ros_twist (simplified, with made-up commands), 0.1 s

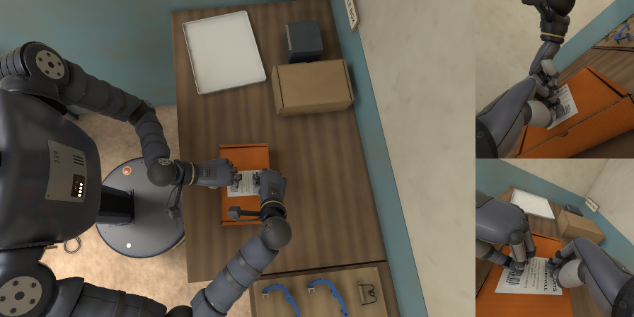R 552 -31 90, -17 25 -95, 37 91 17, 0, tips 16 46 120, 26 51 126, 5 41 119, -10 42 60, -22 41 54. L 479 -30 89, 43 -3 -90, -90 6 -43, 0, tips 16 -45 123, 24 -51 125, 6 -48 124, -10 -40 62, -21 -40 56. Base. Camera 474 -149 902, 3 23 -97, 99 -12 0

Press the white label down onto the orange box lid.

right_twist: {linear: {x: 0.000, y: 0.000, z: 0.000}, angular: {x: 0.00, y: 0.00, z: 0.00}}
right_gripper: {position: 0.000}
right_thumb: {thumb_x: 0.000, thumb_y: 0.000, thumb_z: 0.000}
right_index: {index_x: 0.000, index_y: 0.000, index_z: 0.000}
right_middle: {middle_x: 0.000, middle_y: 0.000, middle_z: 0.000}
right_ring: {ring_x: 0.000, ring_y: 0.000, ring_z: 0.000}
right_little: {little_x: 0.000, little_y: 0.000, little_z: 0.000}
left_twist: {linear: {x: -0.004, y: 0.001, z: -0.043}, angular: {x: 0.00, y: 0.00, z: 0.00}}
left_gripper: {position: 0.000}
left_thumb: {thumb_x: 0.000, thumb_y: 0.000, thumb_z: 0.000}
left_index: {index_x: 0.000, index_y: 0.000, index_z: 0.000}
left_middle: {middle_x: 0.000, middle_y: 0.000, middle_z: 0.000}
left_ring: {ring_x: 0.000, ring_y: -0.001, ring_z: -0.016}
left_little: {little_x: 0.000, little_y: 0.000, little_z: 0.000}
cmd_vel: {linear: {x: 0.000, y: 0.000}, angular: {z: 0.00}}
